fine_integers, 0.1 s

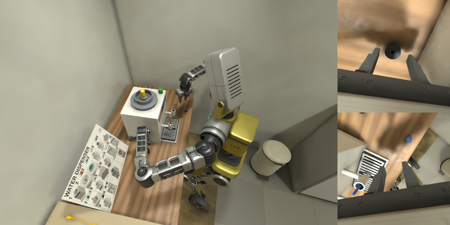R 368 -179 198, 7 -4 -100, -50 -87 0, 36. L 433 228 46, 0 0 -100, 34 -94 0, 60. Base. Camera 7 610 1066, 34 -55 -76, -86 -51 -1
36850,-17941,19759,30131,-8048,1231,3639,43320,22825,4577,-30928,-5500,-37,6005,0,0,0

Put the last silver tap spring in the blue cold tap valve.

38433,-23471,17555,29440,-9534,1686,3639,43313,22821,4600,-30921,-5500,-38,6005,2,4,-2
